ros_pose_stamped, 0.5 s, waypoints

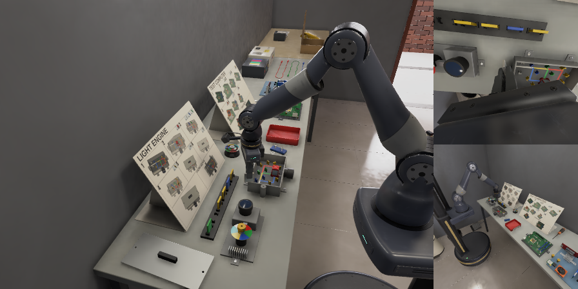R 507 -154 102, 0 1 -100, 20 -98 -1, 4. Base. Camera 508 721 771, 11 -84 -53, -99 -11 -2
pose: {position: {x: 0.5066, y: -0.1542, z: 0.1024}, orientation: {x: -0.995, y: -0.101, z: -0.003, w: 0.003}}
gripper: {position: 0.0040}
base: {forward: 0.0000, left: 0.0000, turn_left: 0.000}

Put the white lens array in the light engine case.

pose: {position: {x: 0.4714, y: -0.1985, z: 0.0684}, orientation: {x: -0.996, y: 0.094, z: 0.001, w: 0.003}}
gripper: {position: 0.0000}
base: {forward: 0.0000, left: -0.0002, turn_left: 0.000}
